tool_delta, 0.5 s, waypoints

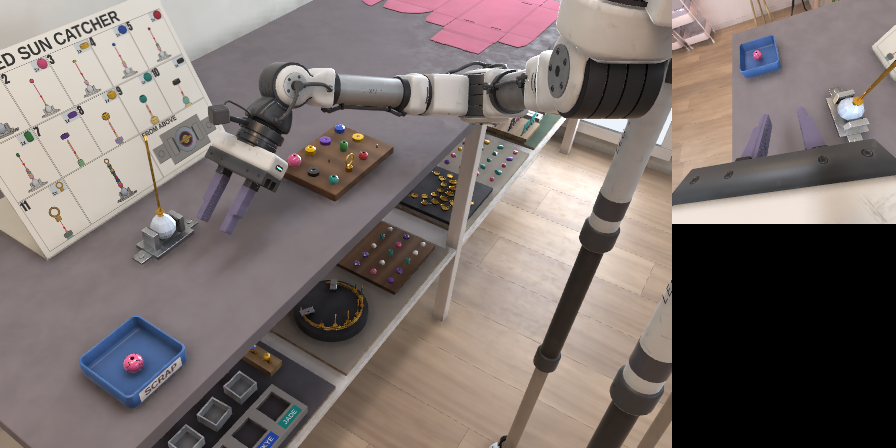R -160 606 715, -44 67 -60, -81 1 59, 37. Camera 696, 2 65 76, 100 -3 0

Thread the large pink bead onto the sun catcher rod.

R419530408500500500500
